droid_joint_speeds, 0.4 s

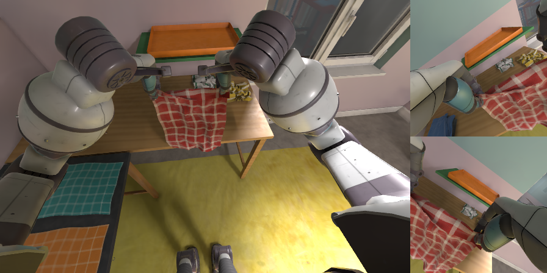R joints 55 33 -36 141 27 -115 53, 534 -106 426, 20 0 -98, 98 1 20, 0, tips 21 51 151, 29 70 153, 6 69 153. L joints 54 34 -35 141 28 -115 54, 536 116 425, 20 0 -98, -98 -1 -20, 0, tips 21 -52 152, 30 -70 155, 6 -65 153. Torso joints 559. Base. Head -6 54. Camera 114 -8 749, 58 -6 -81, -10 -100 0

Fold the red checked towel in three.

[0.25, 0.11, -0.12, -0.01, 0.21, 0.01, 0.20, 1.00, 0.000, 0.000, 0.000, 0.000, 0.000, 0.000, 0.000, 0.000, 0.000, 0.25, 0.10, -0.13, 0.00, 0.19, 0.00, 0.18, 1.00, 0.000, 0.000, 0.000, 0.000, 0.000, 0.000, 0.000, 0.000, 0.000, 0.000, 0.000, 0.000, 0.000, 0.00, 0.00]
